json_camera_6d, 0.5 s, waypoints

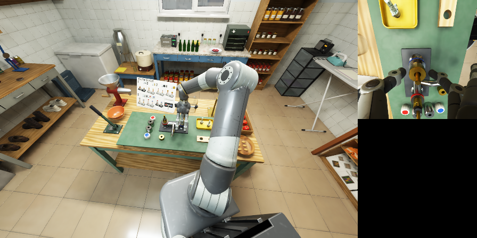R 34 -1 961, 0 68 73, -17 72 -67, 56, tips 0 -41 176, 30 125 157, 0 39 178, -30 124 157. Base. Head -19 49. Camera 896, 0 -66 -75
{"arm": {"position": [0.034, -0.001, 0.961], "rotation": [0.986, 0.123, -0.111, -0.165, 0.720, -0.674], "gripper": 0.056, "thumb": [0.000, -0.041, 0.176], "index": [0.030, 0.125, 0.157], "middle": [0.000, 0.039, 0.178], "ring": [-0.030, 0.124, 0.157]}, "base": [0.000, 0.000, 0.000], "head": [-0.334, 0.855]}

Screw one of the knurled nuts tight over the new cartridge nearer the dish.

{"arm": {"position": [0.033, -0.001, 0.961], "rotation": [0.986, 0.122, -0.110, -0.164, 0.721, -0.673], "gripper": 0.046, "thumb": [0.000, -0.036, 0.176], "index": [0.030, 0.124, 0.157], "middle": [0.000, 0.034, 0.178], "ring": [-0.030, 0.124, 0.158]}, "base": [0.000, 0.000, 0.000], "head": [-0.332, 0.857]}
